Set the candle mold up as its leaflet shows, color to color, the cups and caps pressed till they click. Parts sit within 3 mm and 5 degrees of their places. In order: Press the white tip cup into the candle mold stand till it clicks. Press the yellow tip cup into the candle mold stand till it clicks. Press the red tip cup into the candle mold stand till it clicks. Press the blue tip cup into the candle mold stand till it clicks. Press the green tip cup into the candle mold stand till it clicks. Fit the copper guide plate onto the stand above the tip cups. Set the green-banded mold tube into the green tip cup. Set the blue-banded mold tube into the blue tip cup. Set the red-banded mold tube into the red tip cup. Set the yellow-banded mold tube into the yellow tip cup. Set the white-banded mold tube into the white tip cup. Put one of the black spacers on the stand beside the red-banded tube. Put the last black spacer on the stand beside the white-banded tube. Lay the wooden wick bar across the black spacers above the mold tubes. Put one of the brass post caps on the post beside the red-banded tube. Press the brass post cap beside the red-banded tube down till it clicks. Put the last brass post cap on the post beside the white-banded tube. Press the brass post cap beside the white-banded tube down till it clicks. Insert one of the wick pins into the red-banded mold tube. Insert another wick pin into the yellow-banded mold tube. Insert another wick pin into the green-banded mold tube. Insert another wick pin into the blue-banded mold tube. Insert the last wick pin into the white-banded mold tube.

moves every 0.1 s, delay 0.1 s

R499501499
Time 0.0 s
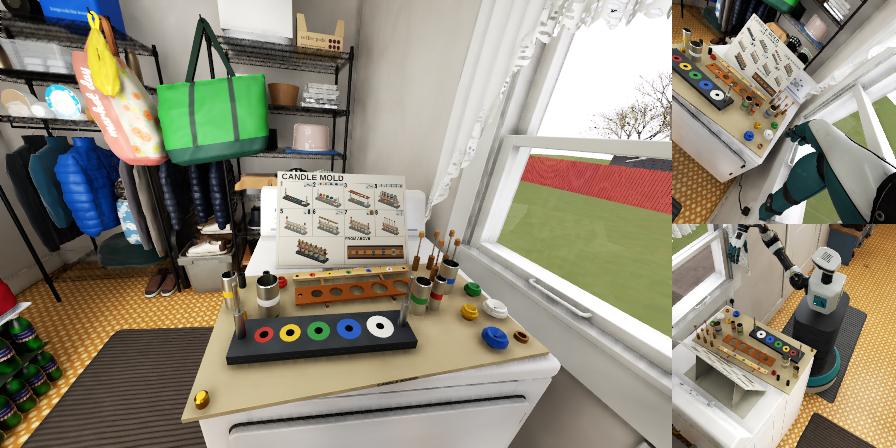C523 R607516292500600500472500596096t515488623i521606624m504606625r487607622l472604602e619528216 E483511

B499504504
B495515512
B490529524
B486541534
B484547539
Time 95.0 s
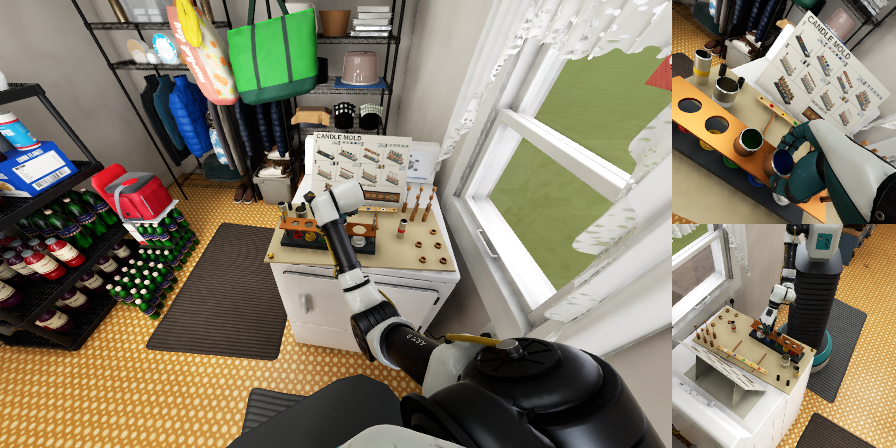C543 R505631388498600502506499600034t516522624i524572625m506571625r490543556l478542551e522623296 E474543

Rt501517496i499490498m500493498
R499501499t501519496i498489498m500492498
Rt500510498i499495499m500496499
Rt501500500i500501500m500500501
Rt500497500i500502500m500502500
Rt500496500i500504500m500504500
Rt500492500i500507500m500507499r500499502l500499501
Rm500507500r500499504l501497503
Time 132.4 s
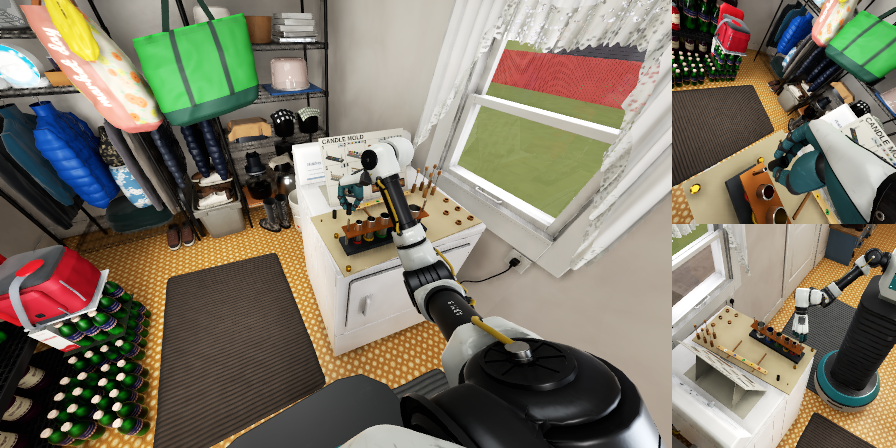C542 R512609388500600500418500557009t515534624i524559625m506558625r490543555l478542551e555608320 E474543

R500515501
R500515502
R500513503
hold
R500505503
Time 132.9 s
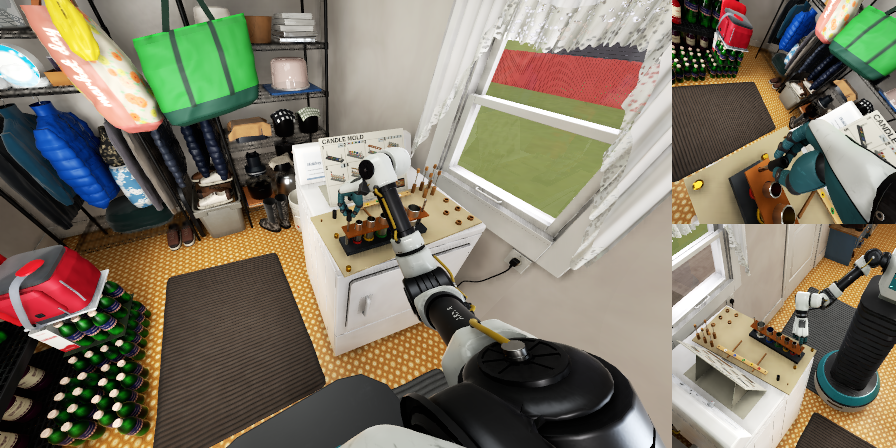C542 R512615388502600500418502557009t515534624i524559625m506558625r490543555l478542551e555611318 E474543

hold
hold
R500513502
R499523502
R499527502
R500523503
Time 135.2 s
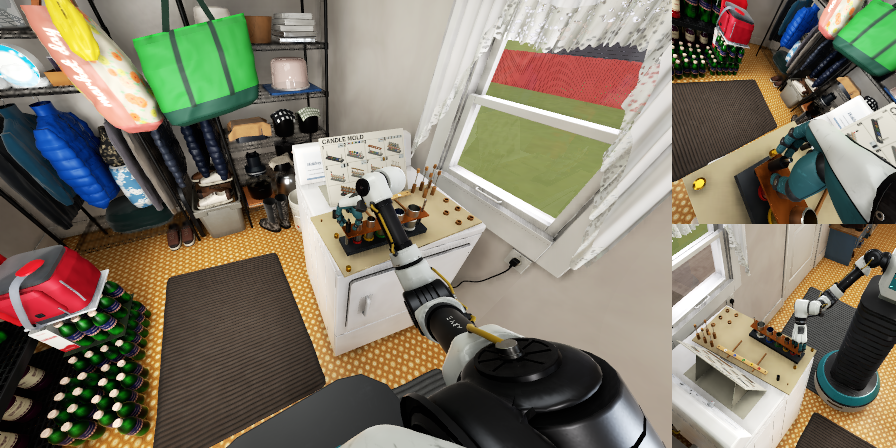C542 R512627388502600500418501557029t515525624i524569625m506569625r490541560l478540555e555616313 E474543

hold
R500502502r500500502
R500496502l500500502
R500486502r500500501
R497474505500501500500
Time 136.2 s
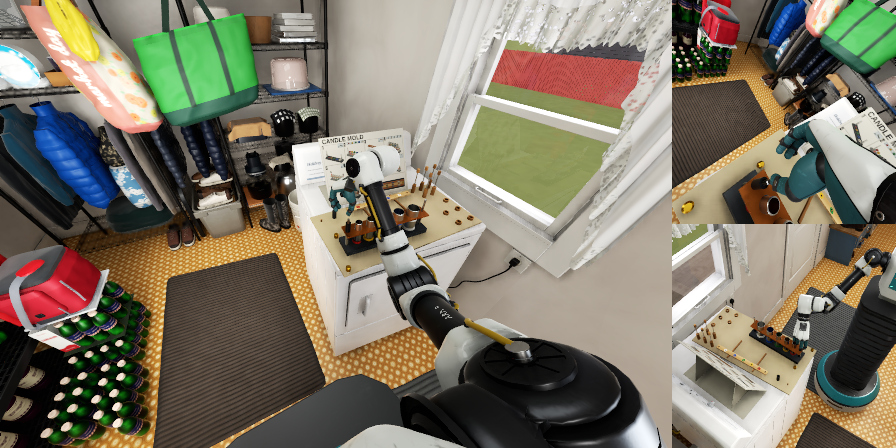C542 R505614392501600500425501566029t515524624i524568625m506569625r490540566l479540559e544611319 E474543

R476518515500511500500
R484515511500507500500
R490511508501504500500
hold
hold
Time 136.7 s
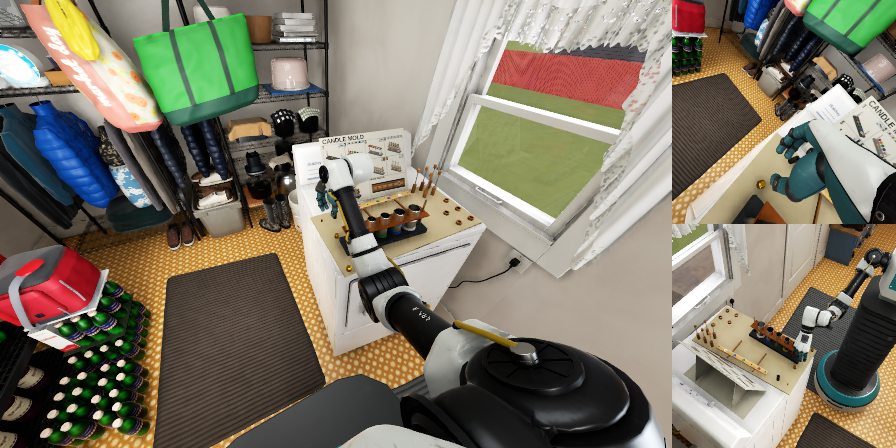C542 R494620398501600500438500579029t515524624i524568625m506569625r490540566l479539560e530612317 E474543

R500503503
hold
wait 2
B503501496
B510505486
B521511472
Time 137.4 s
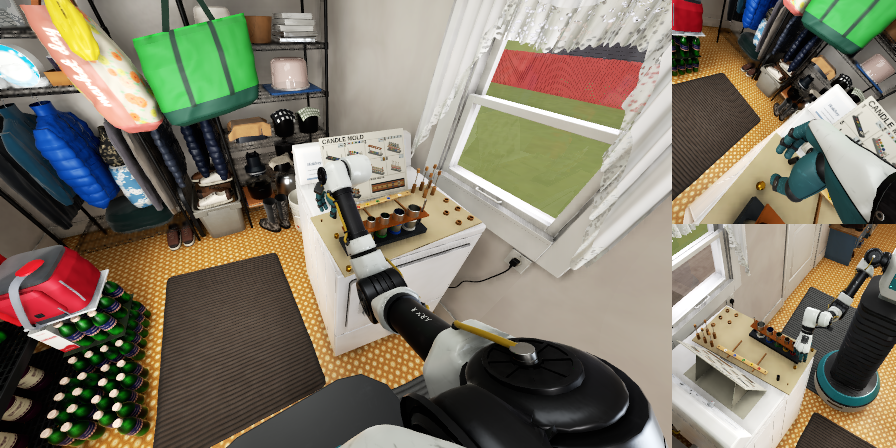C542 R494620398501600500438500579029t515524624i524568625m506569625r490540566l479539560e530612318 E474543

B531515458
B538518449
B541519444
B541519445
B535517452
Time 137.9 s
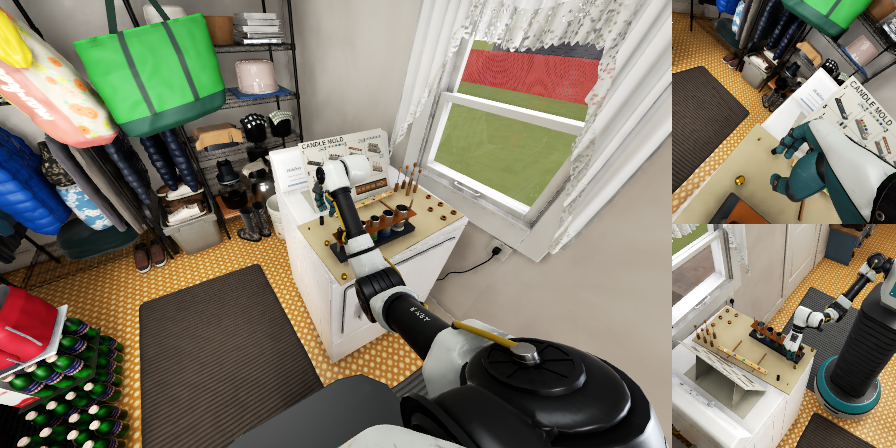C542 R494621398501600500438500579029t515524624i524568625m506569625r490540566l479539560e529611318 E474543

B528513462
B518509474
hold
hold
hold
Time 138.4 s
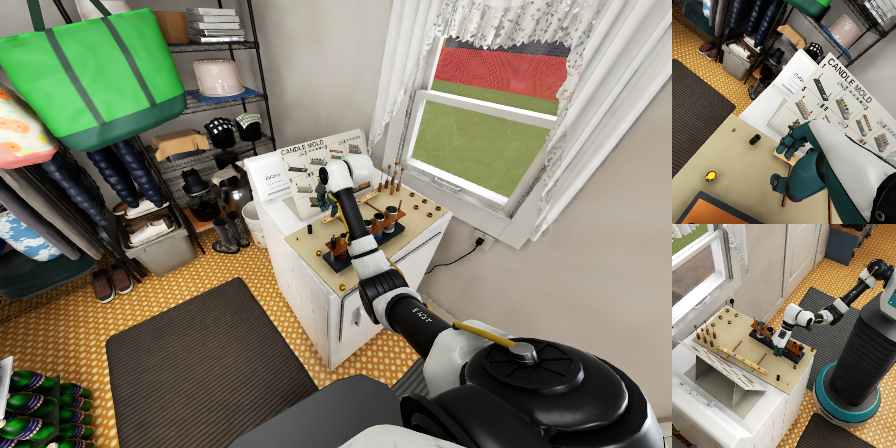C543 R496621397501600500438500579029t515524624i524568625m506569625r490540566l479539560e532612316 E474543

hold
hold
hold
hold
hold
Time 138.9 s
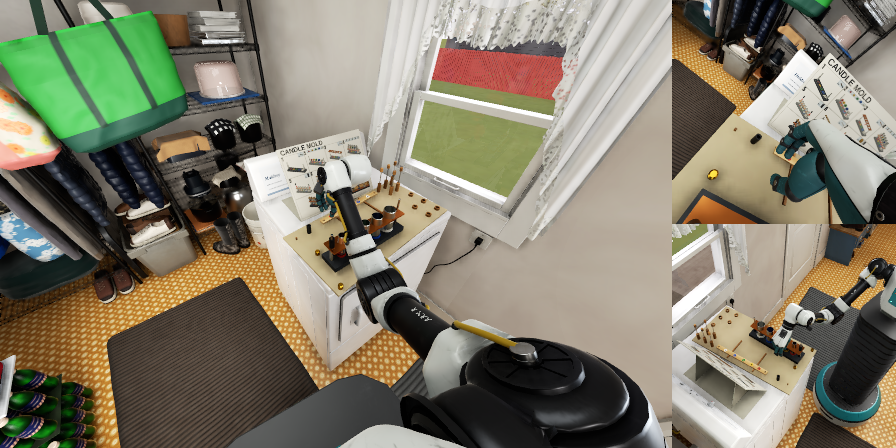C542 R494621398501600500438500579029t515524624i524568625m506569625r490540566l479539560e530612317 E474543

hold
hold
R500503503500501500500
R491509508500505500500
R480517514500509500500
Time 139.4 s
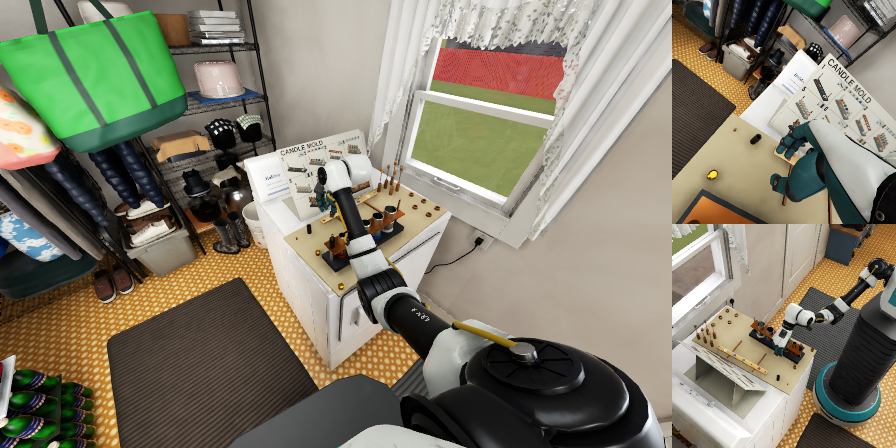C542 R494620398501600501439500579029t515524624i524568625m506569625r490540566l479539560e530612317 E474543

R469525520499513501500
R464530523500515501500
R466533521500514500500
R471533518500512500500
R482528513501508500500
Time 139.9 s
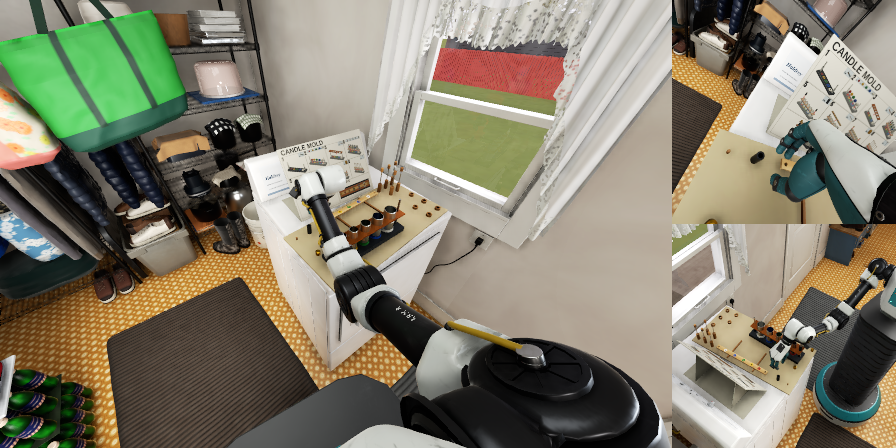C542 R481632405500600499458500591029t515524624i524568625m506569625r490540566l479539560e517608316 E474543

R492522507
R499513504
R499507503500500500500
hold
hold
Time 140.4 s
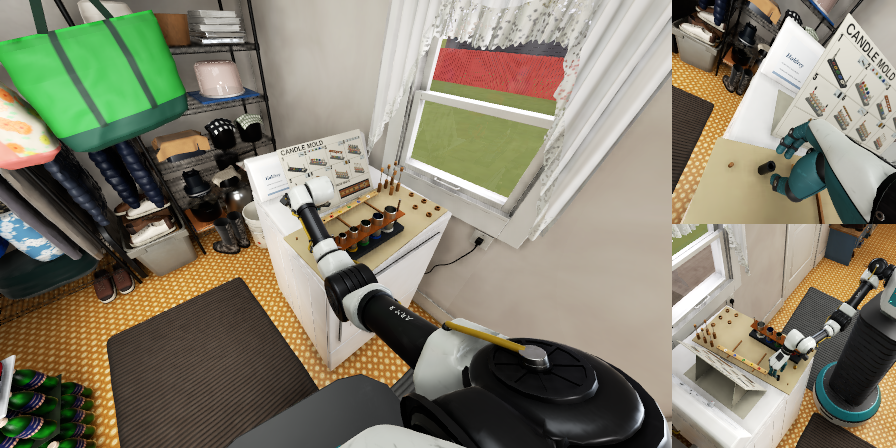C542 R476640408499600500465500594029t515524624i524568625m506569625r490540566l479539560e513606316 E474543

hold
hold
R499514502
R499524502
R498527502500499499500
R498519503
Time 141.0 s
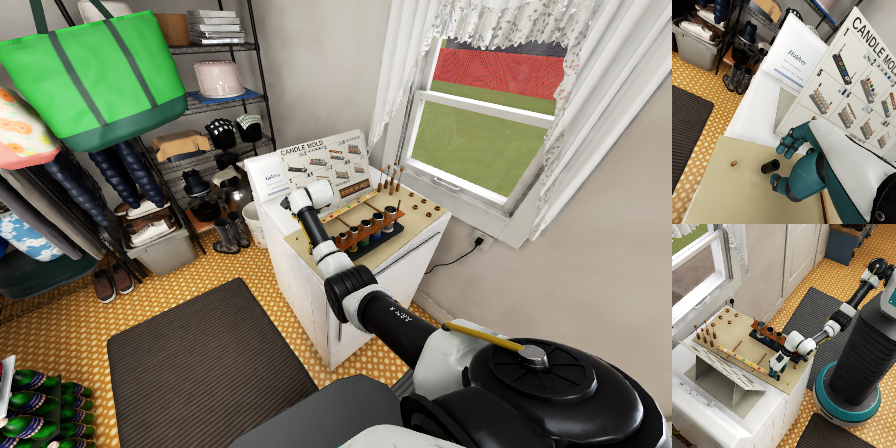C542 R476645408500600500465500594029t515524624i524568625m506569625r490540566l479539560e513607315 E474543

R498513503
hold
hold
hold
hold
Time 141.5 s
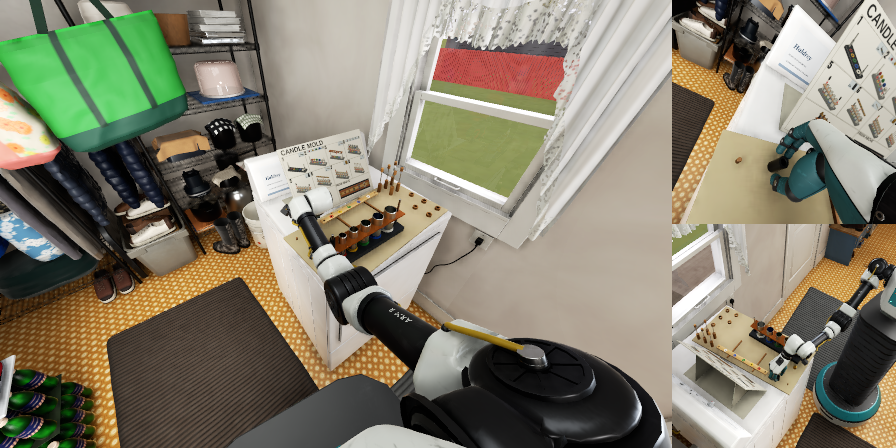C542 R476649408500600500464500593029t515524624i524568625m506569625r490540566l479539560e513607315 E474543

R499503503
hold
R498503503
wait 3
Rt500512500i500488500m500488500
hold
Rt500506500i499497500m501495500
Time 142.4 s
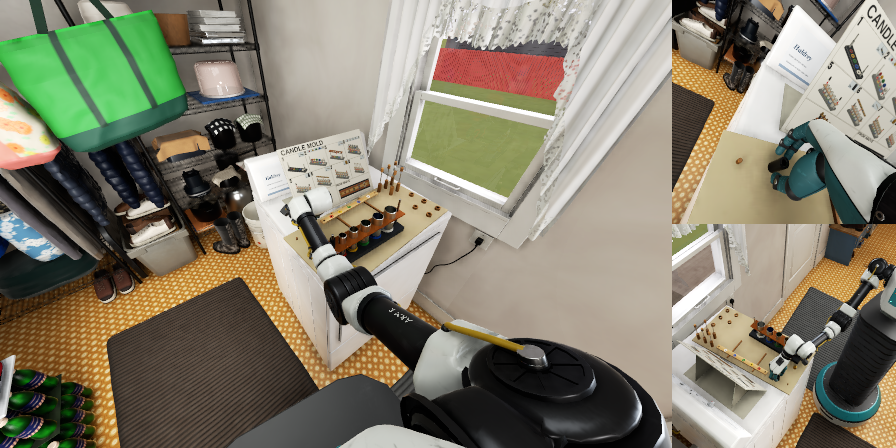C542 R476649408500600500464500593019t515529625i524563626m506564626r490540566l479539560e513607315 E474543

Rt501505499i499497499m500498499r500501499l500500499
Rt501510497i499495498m500496498r500500497l500500497
Rt502515495i499491497m500493497l501500497
R500495503r500500497
R501480503t501514495i498492497m500493497r500500497l501501497
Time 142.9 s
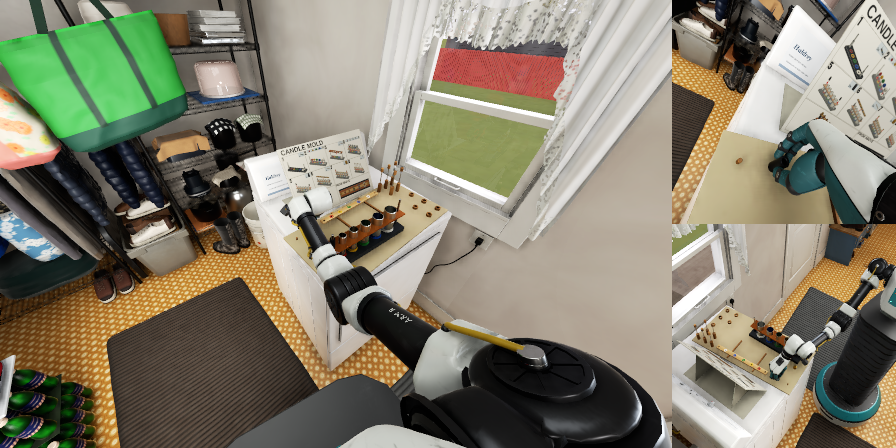C542 R476649408500600500464500593009t515535624i524559625m506560625r490540563l479539557e513607315 E474543

R508465504
R518457505r500500497
R531457506r500500497l500500498
R541464507
R549473508r500501497l500500498
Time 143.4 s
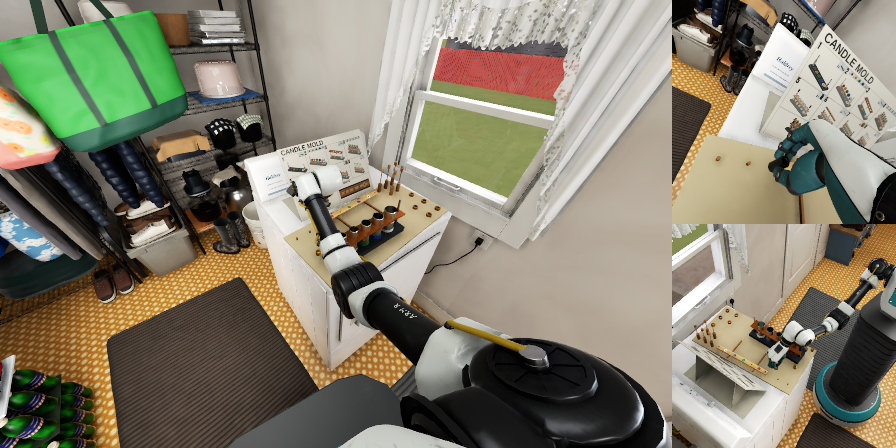C542 R487627409500600501464499593008t515535624i524559625m507559625r490540559l479540553e519606319 E474543

R553480508
R554483509
R554484509m499493497r499501499l500501499
R555485509
R555485508
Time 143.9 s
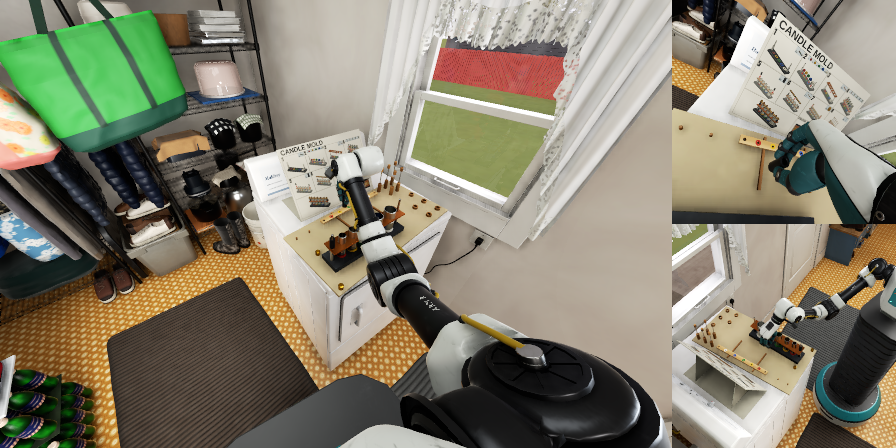C542 R515617412500600501464500593008t514536624i524559625m506559625r490541557l478541552e540605324 E474543

R555484509r500502499l500501499
R555484509
R555484510499500500500
R556485510
R555487511
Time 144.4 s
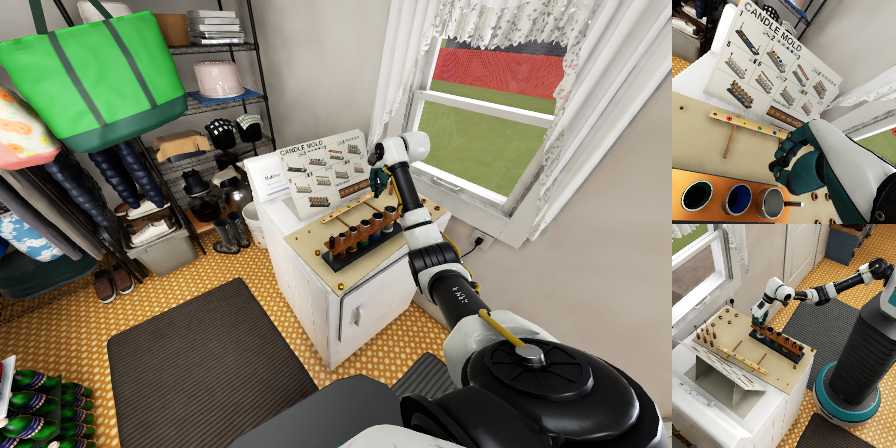C542 R540609414500600500464500593008t514536624i524559625m506559625r490543556l478542551e557600326 E474543

R551493511500500500500
R541500510
R524509508
R510512507
R503509506
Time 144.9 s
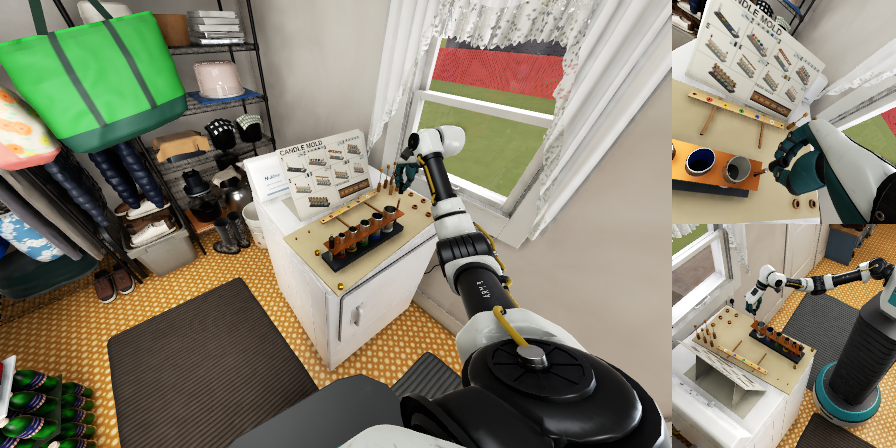C542 R559608416500600500464500593008t514536624i524559625m506559625r490543556l478542551e570593327 E474543

hold
hold
hold
R503505505502501501500
R503508505503501502500
R503512504502500502500
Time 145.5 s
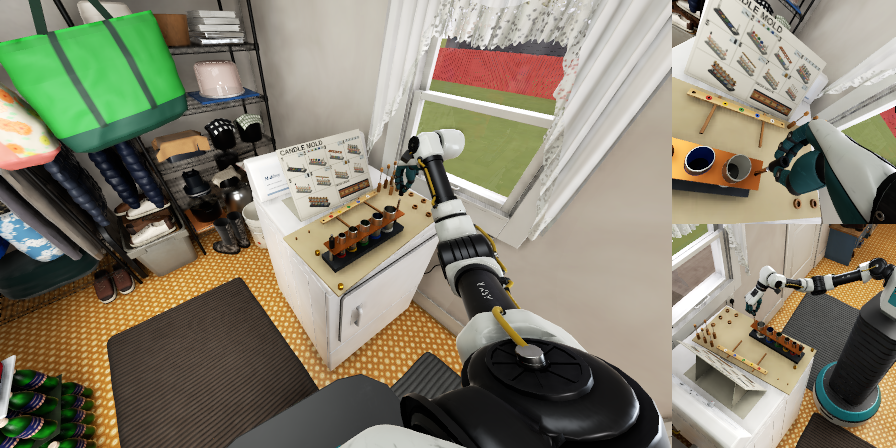C542 R560609416500600501464499593008t514536624i524559625m506559625r490543556l478542551e571594326 E474543

R503513505
R502514505500500501500
R501512506
hold
R502504506
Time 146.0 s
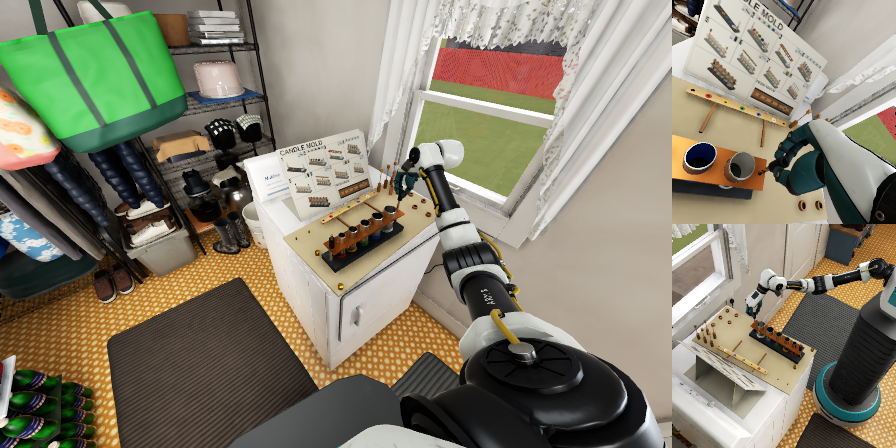C542 R560615416498600503464496593008t514536624i524559625m506559625r490543556l478542551e574596323 E474543

hold
hold
hold
R502512505
R501522505
R501527505
